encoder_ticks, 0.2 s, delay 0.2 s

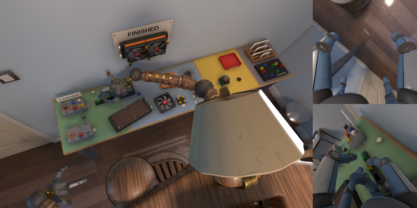R joints 5 62 -85 71 -81 44 -49, 652 351 908, -11 79 -61, 8 -60 -79, 0, tips 0 -45 179, 20 0 179, 0 -26 113, -20 0 178. L joints -29 -44 79 106 57 -93 -40, 168 680 733, 18 -17 -97, -98 -6 -17, 195, tips 0 110 179, 110 0 179, 0 -110 179, -110 0 179. Torso joints 360. Base. Camera 75 211 2048, 37 -15 -92, -23 -97 7
2103,2755,1085,2857,1126,2550,1488,0,0,-45,179,20,0,179,0,-26,113,-20,0,178,1724,1549,2951,3250,2699,990,1597,195,0,110,179,110,0,179,0,-110,179,-110,0,179,360,0,0,2048

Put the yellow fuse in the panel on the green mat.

2100,2755,1085,2847,1125,2549,1484,0,0,-45,179,20,0,179,0,-26,113,-20,0,178,1724,1549,2951,3250,2699,990,1597,195,0,110,179,110,0,179,0,-110,179,-110,0,179,360,0,0,2048
